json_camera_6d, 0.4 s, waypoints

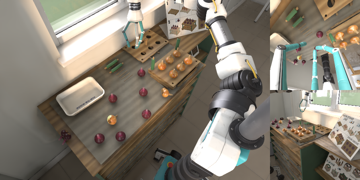R 6 -255 1051, 3 80 59, 94 18 -30, 27, tips 0 -43 199, 7 5 200, -8 4 199. Base. Camera 969, -1 -56 -83
{"arm": {"position": [0.006, -0.255, 1.051], "rotation": [0.349, -0.564, 0.748, 0.937, 0.185, -0.297], "gripper": 0.027, "thumb": [0.000, -0.043, 0.199], "index": [0.007, 0.005, 0.200], "middle": [-0.008, 0.004, 0.199]}, "base": [0.000, 0.000, 0.000]}

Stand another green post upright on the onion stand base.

{"arm": {"position": [-0.108, -0.241, 1.044], "rotation": [0.526, -0.767, 0.367, 0.833, 0.378, -0.404], "gripper": 0.027, "thumb": [0.000, -0.043, 0.200], "index": [0.008, 0.005, 0.200], "middle": [-0.008, 0.004, 0.199]}, "base": [0.000, 0.000, 0.000]}
